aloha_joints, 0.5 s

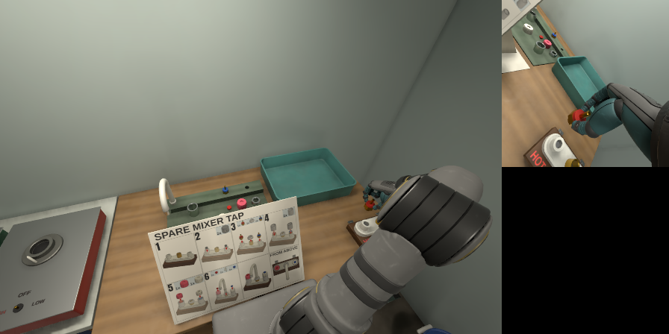R joints 76 21 6 99 40 61 -102, 297 -350 222, 0 0 -100, 98 20 0, 11, tips 13 22 104, 13 54 105, 5 38 52. Torso joints 581. Base. Camera 18 139 759, 70 -22 -68, -30 -95 0
[1.321, 0.371, 0.103, 1.724, 0.705, 1.072, -1.787, 0.13, 0.013, 0.022, 0.104, 0.013, 0.054, 0.105, 0.005, 0.038, 0.052, 0.581, 0.000, 0.000, 0.000]

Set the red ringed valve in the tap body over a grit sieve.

[1.317, 0.374, 0.102, 1.716, 0.694, 1.078, -1.783, 0.00, 0.014, 0.037, 0.100, 0.015, 0.040, 0.100, 0.005, 0.038, 0.052, 0.581, 0.001, -0.044, 0.001]
